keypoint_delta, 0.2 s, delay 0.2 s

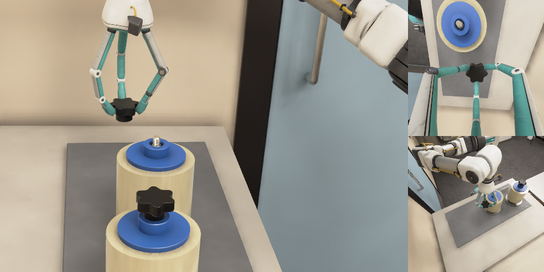R -106 471 1083, 0 100 0, -96 0 27, 43, tips 0 -26 198, 25 15 199, -25 16 199. Base. Camera 1524, 3 43 90, 100 -7 0

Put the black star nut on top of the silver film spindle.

R541469436483499538517500461t500525492i466480486m534479486 B500500500
